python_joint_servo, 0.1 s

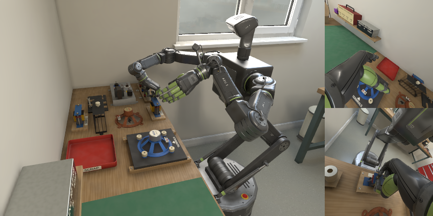R joints 92 34 -96 70 124 -108 -124, 459 -205 90, 0 1 -100, -96 28 1, 2, tips 17 33 107, 19 57 108, 6 43 74, -10 40 66, -21 39 59. L joints 81 48 -50 131 43 -103 132, 499 173 322, 66 -51 -56, -61 -79 1, 96, tips 15 12 123, 21 -106 124, 4 -106 125, -13 -107 122, -28 -104 102. Torso joints 316. Base. Camera 751 971 698, -25 -84 -49, -96 28 2
right.servo_j([1.610, 0.590, -1.669, 1.225, 2.165, -1.888, -2.156])
right.gripper.move(0.002)
right.move_thumb(0.017, 0.033, 0.107)
right.move_index(0.019, 0.057, 0.108)
right.move_middle(0.006, 0.043, 0.074)
right.move_ring(-0.010, 0.040, 0.066)
right.move_little(-0.021, 0.039, 0.059)
left.servo_j([1.418, 0.838, -0.865, 2.292, 0.743, -1.802, 2.311])
left.gripper.move(0.096)
left.move_thumb(0.015, 0.012, 0.123)
left.move_index(0.021, -0.106, 0.124)
left.move_middle(0.004, -0.106, 0.125)
left.move_ring(-0.013, -0.107, 0.122)
left.move_little(-0.028, -0.104, 0.102)
torso.move(0.316)
base.move(0.000, 0.000, 0.000)

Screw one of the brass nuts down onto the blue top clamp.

right.servo_j([1.614, 0.558, -1.681, 1.221, 2.119, -1.940, -2.267])
right.gripper.move(0.000)
right.move_thumb(0.019, 0.048, 0.099)
right.move_index(0.022, 0.044, 0.099)
right.move_middle(0.006, 0.043, 0.071)
right.move_ring(-0.010, 0.040, 0.063)
right.move_little(-0.021, 0.039, 0.056)
left.servo_j([1.414, 0.839, -0.867, 2.294, 0.739, -1.800, 2.312])
torso.move(0.318)
